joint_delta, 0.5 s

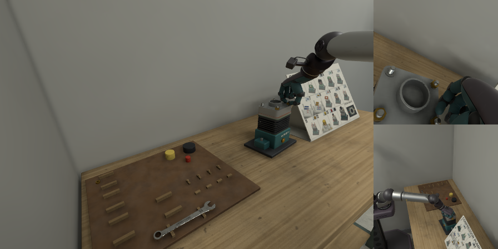R joints 70 53 59 55 -37 54 -11, 589 -432 172, 0 0 -100, 96 -29 0, 8, tips 17 31 106, 18 63 108, 7 44 74, -10 40 66, -21 39 59. Torso joints 595. Base. Camera 178 225 417, 82 -41 -40, -48 -87 -9

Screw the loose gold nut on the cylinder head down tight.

R500500500500500500500492t501505499i501491498m500500500r500500500l500500500
